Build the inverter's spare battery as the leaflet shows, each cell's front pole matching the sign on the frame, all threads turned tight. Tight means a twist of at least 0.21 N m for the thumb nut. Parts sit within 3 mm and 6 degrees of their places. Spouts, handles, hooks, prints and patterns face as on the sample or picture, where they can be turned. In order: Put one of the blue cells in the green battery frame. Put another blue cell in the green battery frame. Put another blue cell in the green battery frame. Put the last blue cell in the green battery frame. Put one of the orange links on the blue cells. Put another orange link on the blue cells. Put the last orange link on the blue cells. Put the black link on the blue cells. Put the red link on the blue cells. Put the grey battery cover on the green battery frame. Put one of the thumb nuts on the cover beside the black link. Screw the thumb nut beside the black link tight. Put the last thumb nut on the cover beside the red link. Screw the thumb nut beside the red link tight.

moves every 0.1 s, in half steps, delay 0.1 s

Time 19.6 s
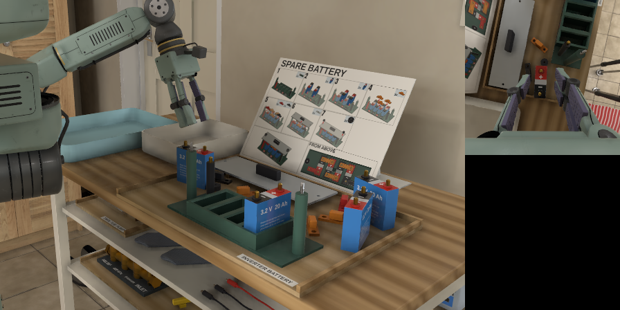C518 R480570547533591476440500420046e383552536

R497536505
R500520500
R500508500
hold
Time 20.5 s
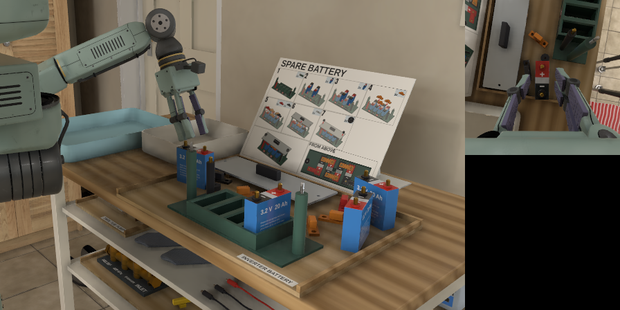C518 R479579548532591475438500422046e381560536

R500552500499500502492
R500542500500500500500
R500530500
R500516500
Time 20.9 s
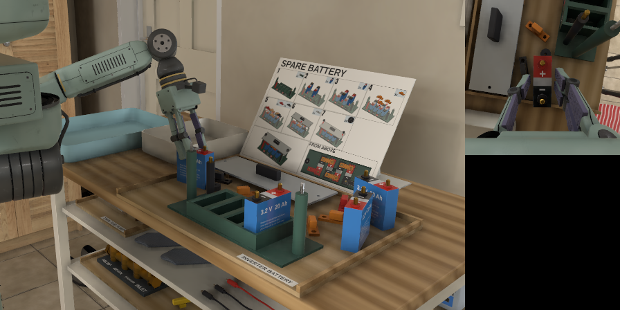C518 R480589548531591475438500422039e380565536

R500504500
hold
R500498500500500500482
hold
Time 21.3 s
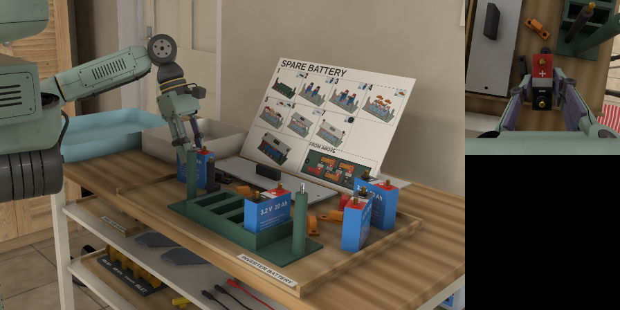C518 R479591548531592475438500422038e380566536

R500500500
hold
hold
hold
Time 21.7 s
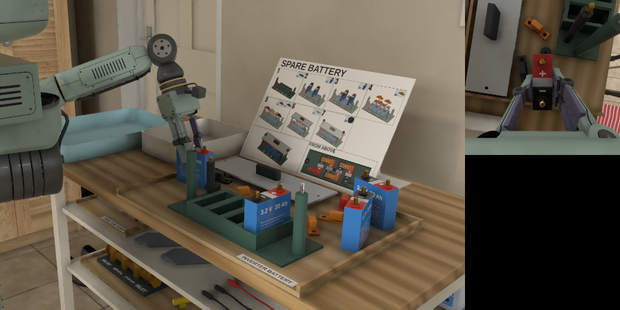C518 R479591548531592475438500422032e380566536

hold
hold
R501466498
R501428496500496500500
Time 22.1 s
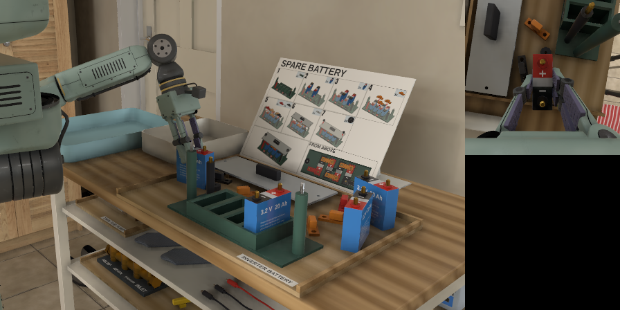C518 R479591548531592475438500422032e380566536

R505402486500490500500
R509398477501482498500
R513414470501476498500
R515430464500474500500
